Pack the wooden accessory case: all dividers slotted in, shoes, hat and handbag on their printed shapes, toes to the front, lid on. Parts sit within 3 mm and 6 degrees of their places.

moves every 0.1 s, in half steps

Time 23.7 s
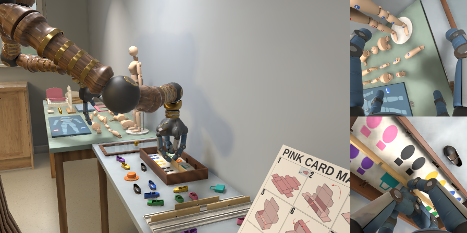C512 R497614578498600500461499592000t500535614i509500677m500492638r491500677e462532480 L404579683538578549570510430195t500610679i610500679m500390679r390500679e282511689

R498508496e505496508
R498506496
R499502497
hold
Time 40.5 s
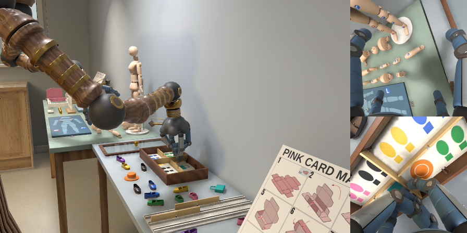C512 R504613583510599505592489538000t500535615i509499677m500492639r491499677e450546486 L404579683538578549570510430195t500610679i610500679m500390679r390500679e282511689

R498506496
R499506497
R499508497
R499508497
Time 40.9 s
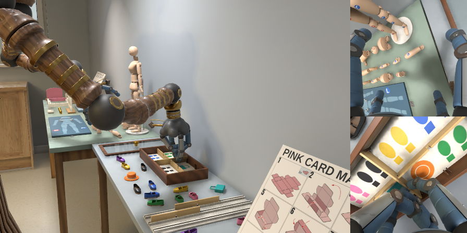C512 R504615583510599505592489538000t500535615i509499677m500492639r491499677e450547486 L404579683538578549570510430195t500610679i610500679m500390679r390500679e282511689

R499506497
hold
R497500498
hold
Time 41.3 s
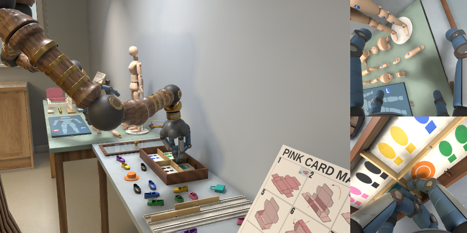C512 R504616583510599505592489538000t500535615i509499677m500492639r491499677e449547486 L404579683538578549570510430195t500610679i610500679m500390679r390500679e282511689

hold
Ri507500501r493500501
hold
Ri507500501r493500501
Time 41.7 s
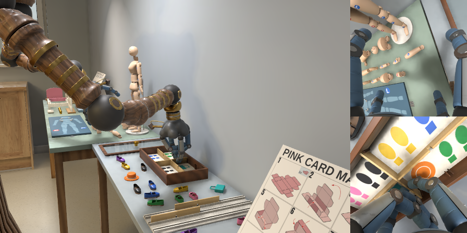C512 R504616583510599505592489538000t500535614i511499677m500492639r489499677e449547486 L404579683538578549570510430195t500610679i610500679m500390679r390500679e282511689

Ri506500501r494500501
Rt500499506i501500501r499500501
Rt500499505i499501501r501501501
hold
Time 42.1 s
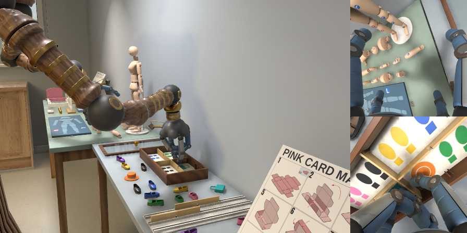C512 R504616583510599505592489538000t500535614i517499679m500492639r483499679e449547486 L404579683538578549570510430195t500610679i610500679m500390679r390500679e282511689

Rt500500506
Rt500500507i499500500r501500500
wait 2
R499496497
R499492497e509492501
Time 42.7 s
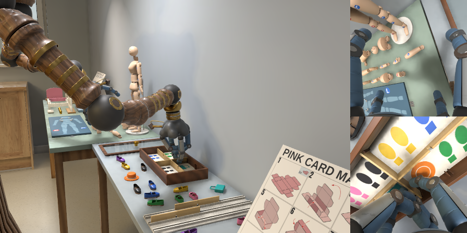C512 R504616583510599505592489538000t500535615i515500679m500492639r485500679e449547486 L404579683538578549570510430195t500610679i610500679m500390679r390500679e282511689

R499482497t500499506
R499472495t500499505
R500466481
R500466465t500500506
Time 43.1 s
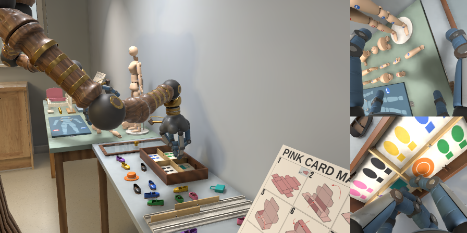C512 R504610580510599505592489538000t500534614i515500679m500492639r485500679e450546484 L404579683538578549570510430195t500610679i610500679m500390679r390500679e282511689

R500472437499500502500t500500507
R502480412500500504500e488506439
R505490391500500504500e478510424
R505498375498500503500e467514419
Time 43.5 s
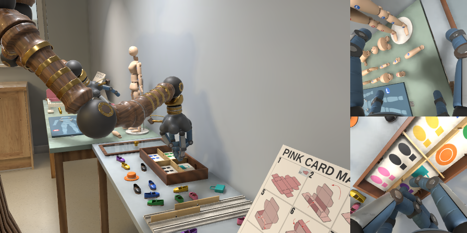C512 R504606560508600505592491538000t500535615i515500679m500492639r485500679e446548470 L404579683538578549570510430195t500610679i610500679m500390679r390500679e282511689

R504500369497500505500e462514419
R507500369499500506500t500499506e461508421
R505502368t500499505e459506424
R505502368497500505500e459502429
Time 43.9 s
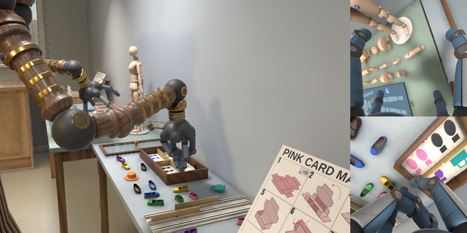C512 R506606531506600505592493539000t500534614i515500679m500492639r485500679e436551452 L404579683538578549570510430195t500610679i610500679m500390679r390500679e282511689

R505502368497500505500t500500506e461498432
R507500369497500505500t500500507e463492433
R506500366497500505500e464490436
R505502368499500506500e463488441
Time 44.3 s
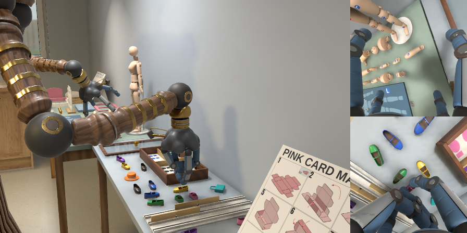C512 R507607502502600503592496539000t500535614i515500679m500492639r485500679e426550437 L404579683538578549570510430195t500610679i610500679m500390679r390500679e282511689

R506502370e468486445
R507502376498500503500e473482449
R506504394498500503500t500499506
R502506415498500503500t500499505
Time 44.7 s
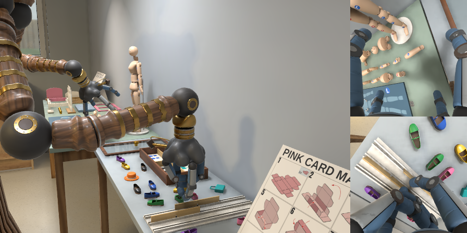C512 R508608477500600503592499539000t500535615i515500679m500492639r485500679e418548425 L404579683538578550570510430195t500610679i610500679m500390679r390500679e282511689

R502506443
R501506468t500500506
R498504487t500500507
hold
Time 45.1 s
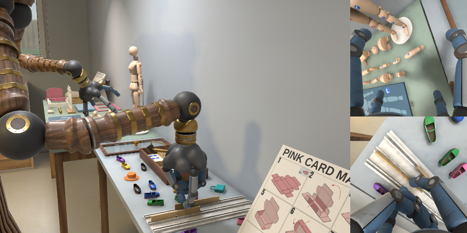C512 R508609471499600503592500539000t500535614i515500679m500492639r485500679e416547423 L404579683538578550570510430195t500610679i610500679m500390679r390500679e282511689

hold
hold
hold
Rt500499506
R499498502t500499505
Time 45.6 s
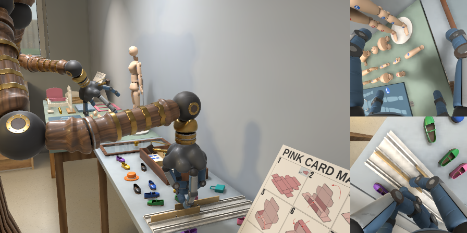C512 R508609471499600502592500539000t500535615i515500679m500492639r485500679e416547423 L404579683538578550570510430195t500610679i610500679m500390679r390500679e282511689

hold
Rt500500506
Rt500500507
hold
R498500499
R500506500
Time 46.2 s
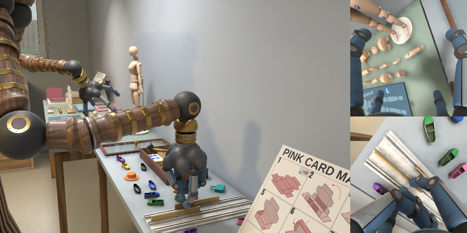C512 R508609471499600502592500539000t500535615i515500679m500492639r485500679e416547423 L404579683538578550570510430195t500610679i610500679m500390679r390500679e282511689

R502512501
R503520502t500499506
R504524500t500499505
R503522499
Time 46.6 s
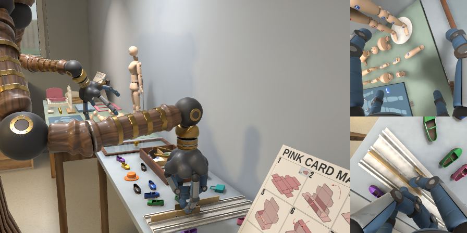C512 R509614472499600503592500539000t500534614i515500679m500492639r485500679e417548424 L404579683538578550570510430195t500610679i610500679m500390679r390500679e282511689

R501516498t500500506
R498512499t500500507
R498508499
hold
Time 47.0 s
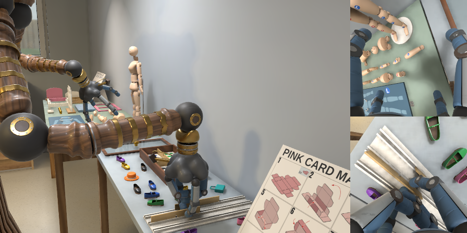C512 R510617472499600502592500539000t500535614i515500679m500492639r485500679e416549425 L404579683538578550570510430195t500610679i610500679m500390679r390500679e282511689

hold
hold
Rt500499506
Rt500499505i489500495r511500495
hold
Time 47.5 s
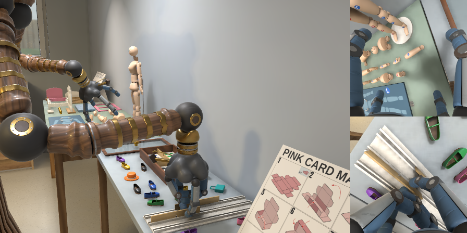C512 R510617472499600502592500539000t500535615i515500679m500492639r485500679e416549425 L404579683538578550570510430195t500610679i610500679m500390679r390500679e282511689

Rt500500506i490500496r510500496
Rt500500507i489500495r510500496
Rr511500495
Ri487500493r512500494
Ri485500490r515500491
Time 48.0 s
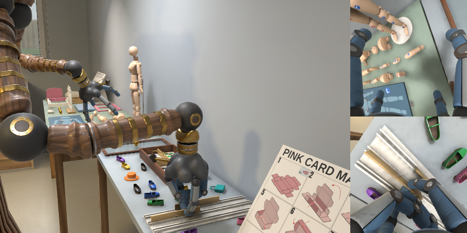C512 R510616472499600502592500539000t500535614i509500678m500492639r491500678e416549425 L404579683538578550570510430195t500610679i610500679m500390679r390500679e282511689

Rr515499490
Rt500499506
hold
hold
R497494501
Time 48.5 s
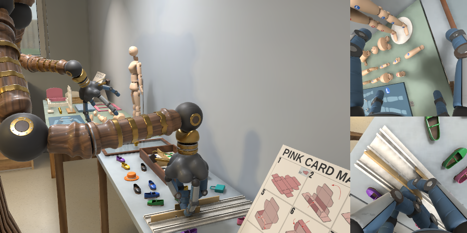C512 R510617472499600502592500539000t500535614i509500677m500492639r491500677e416549425 L404579683538578550570510430195t500610679i610500679m500390679r390500679e282511689

R497488501e506492494
R498478499
R499470497
R499470497
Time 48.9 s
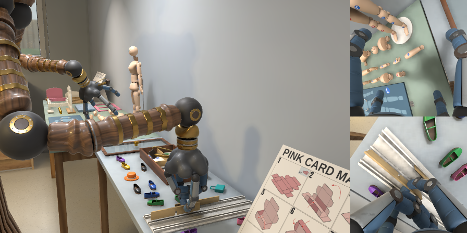C512 R510612472499600502592500539000t500534614i509500677m500492639r491500677e417547424 L404579683538578550570510430195t500610679i610500679m500390679r390500679e282511689

R498474499
hold
R498496499
R498498499
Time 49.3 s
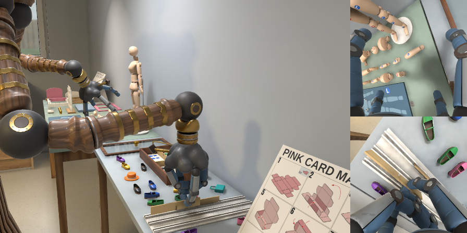C512 R510609472499600502592500539000t500534614i509500677m500492639r491500677e417546423 L404579683538578550570510430195t500610679i610500679m500390679r390500679e282511689

hold
hold
R498496503
R498492508
R499488525
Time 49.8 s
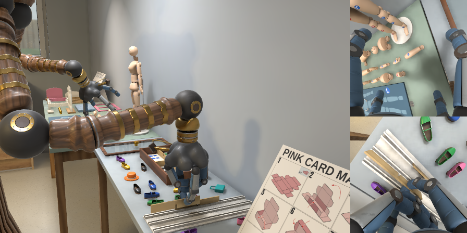C512 R510608473499600502592500539000t500534614i509500677m500492639r491500677e418546423 L404579683538578550570510430195t500610679i610500679m500390679r390500679e282511689

R499488544
R500488570
R500490589e540500534
R498492599498500499500
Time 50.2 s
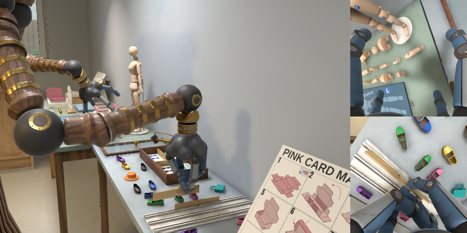C512 R510606487499600502592500539000t500534614i509500677m500492639r491500677e424547429 L404579683538578550571510430195t500610679i610500679m500390679r390500679e282511689

R499492602
R500494605500500500500
R501494603500500500500e550496556
R500494605e549492558
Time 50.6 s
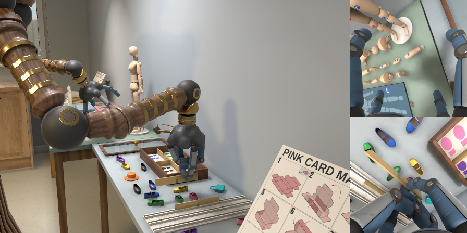C512 R510605513499600501592501539000t500534614i509500677m500492639r491500677e434547441 L404579683538578550570510430195t500610679i610500679m500390679r390500679e282511689

R502494606e547492561
R500494605501500498500e547492566
R501494603e545490569
R500494605499500497500e544488571
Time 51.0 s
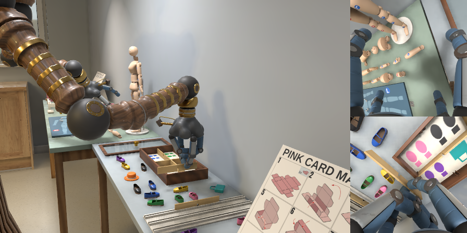C512 R511604537499600500592501539000t500534614i509500677m500492639r491500677e445545455 L404579683538578550571510430195t500610679i610500679m500390679r390500679e282511689

R499494602e542486574
R501496596e537484571
R501498587e531484568
R498504569e521488555
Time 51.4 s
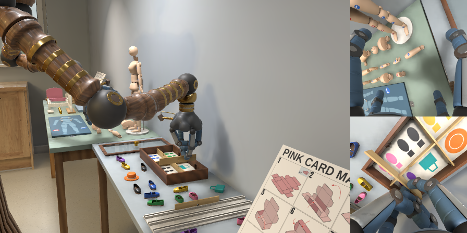C512 R512604558499600499592501539000t500534614i509500677m500492639r491500677e453541471 L404579683538578550571510430195t500610679i610500679m500390679r390500679e282511689

R500506547
R500508523
R499508506
R498504499
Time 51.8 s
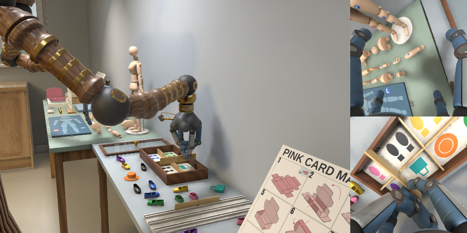C512 R512605564499600500592501539000t500534614i509500677m500492639r491500677e455540476 L404579683538578550570510430195t500610679i610500679m500390679r390500679e282511689

hold
hold
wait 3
R499498495
hold
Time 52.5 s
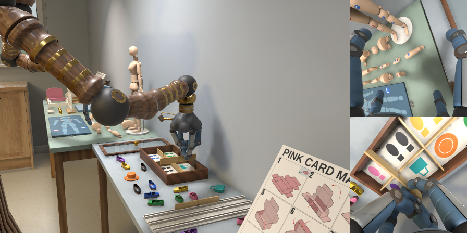C512 R512606563500600500592500539000t500534614i509500677m500492639r491500677e454541476 L404579683538578549570510430195t500610679i610500679m500390679r390500679e282511689

hold
hold
R499500497501500498500
R501502498502500497500
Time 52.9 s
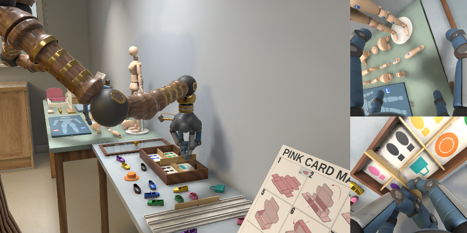C512 R512606563501600501592499539000t500534614i509500677m500492639r491500677e454541476 L404579683538578549570510430195t500610679i610500679m500390679r390500679e282511689

R499504497
R497506498501500498500
R497506498
R497504498
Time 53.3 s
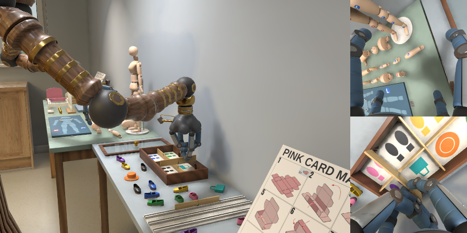C512 R512607563502600501592498539000t500534614i509500677m500492639r491500677e453542475 L404579683538578549570510430195t500610679i610500679m500390679r390500679e282511689

R498504496
R499506497501500503500
R499506497500500504500
R500506500
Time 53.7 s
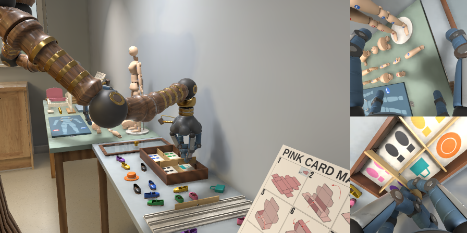C512 R512609563500600501592500539000t500534614i509500677m500492639r491500677e453542476 L404579683538578549570510430195t500610679i610500679m500390679r390500679e282511689

R498506499
hold
R498500496
R499500497
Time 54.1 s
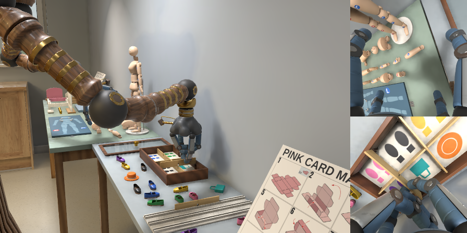C512 R512610563500600501592500539000t500534614i509500677m500492639r491500677e453542476 L404579683538578549570510430195t500610679i610500679m500390679r390500679e282511689

hold
hold
R498498496499500497500
R498500496500500496500
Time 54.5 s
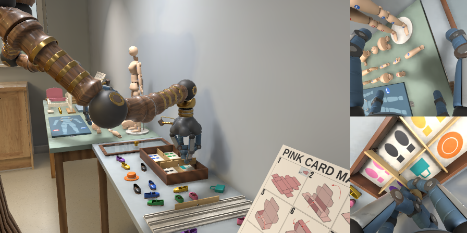C512 R512610563501600501592499539000t500534614i509500677m500492640r491500677e453542476 L404579683538578549570510430195t500610679i610500679m500390679r390500679e282511689

R498500496
hold
R499500495
hold
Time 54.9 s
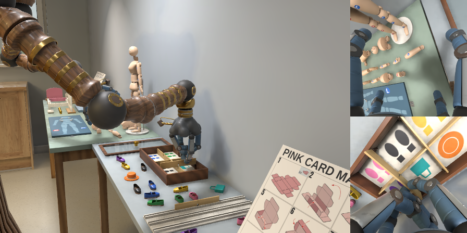C512 R512610563502600501592498539000t500534614i509500677m500492639r491500677e452543475 L404579683538578549570510430195t500610679i610500679m500390679r390500679e282511689

R500500496
R500500496499500502500
R499502497
R498502499499500502500
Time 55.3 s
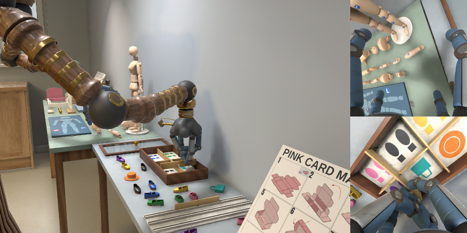C512 R512611562501600500592499539000t500534614i509500677m500492640r491500677e453543476 L404579683538578549570510430195t500610679i610500679m500390679r390500679e282511689

R498502499
R500500500499500502500
R497500501
R497500501
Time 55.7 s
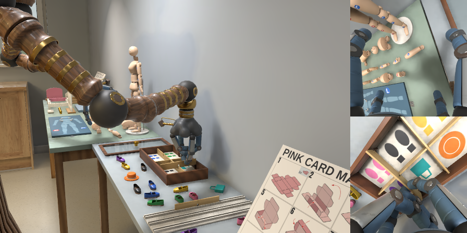C512 R512611563500600499592501539000t500534614i509500677m500492639r491500677e453542477 L404579683538578549570510430195t500610679i610500679m500390679r390500679e282511689

R497500501
hold
R498500499
R498500499502500501500
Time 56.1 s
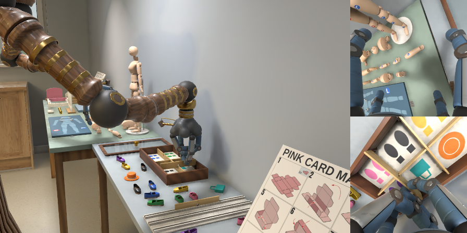C512 R512611563499600499592501539000t500534614i509500677m500492639r491500677e453542477 L404579683538578549570510430195t500610679i610500679m500390679r390500679e282511689

R499500497
R500498493
hold
hold
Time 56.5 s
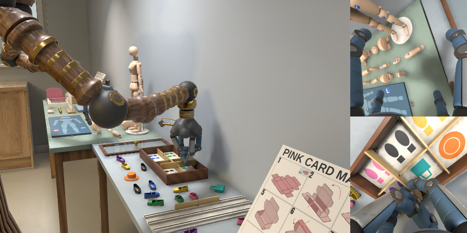C512 R512611563499600500592501539000t500534614i509500677m500492639r491500677e453542477 L404579683538578549570510430195t500610679i610500679m500390679r390500679e282511689

R499500497
hold
hold
R499500497
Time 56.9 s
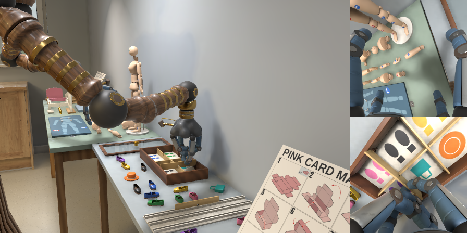C512 R512611563499600500592501539000t500534614i509500677m500492639r491500677e453542477 L404579683538578549570510430195t500610679i610500679m500390679r390500679e282511689

R499504497499500502500
R499506497
R500504496
R499502495
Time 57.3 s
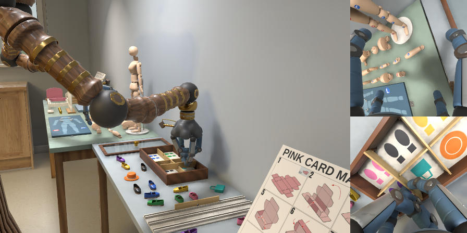C512 R512612563498600500592502539000t500534614i509500677m500492640r491500677e453542478 L404579683538578549570510430195t500610679i610500679m500390679r390500679e282511689

R499502495
R499502497
R498504499
R498506499
